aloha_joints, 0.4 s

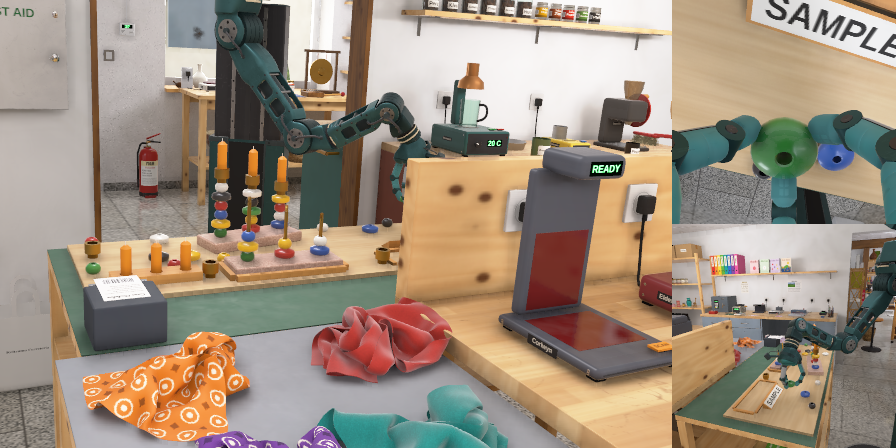R joints -68 34 86 25 -87 146, 233 498 117, 0 1 -100, 30 -95 -1, 38, tips 0 -27 152, 24 14 152, -24 14 152. Torso joints 735. Base. Camera 2102 446 525, -96 -7 -26, -9 99 6
[-1.184, 0.592, 1.507, 0.428, -1.523, 2.554, 0.26, 0.000, -0.027, 0.152, 0.024, 0.014, 0.152, -0.024, 0.014, 0.152, 0.735, 0.000, 0.000, 0.000]

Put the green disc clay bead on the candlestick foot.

[-1.029, 0.658, 1.666, 0.519, -1.786, 2.548, 0.16, 0.000, -0.011, 0.145, 0.003, 0.002, 0.141, -0.004, 0.002, 0.141, 0.735, 0.000, 0.000, 0.000]
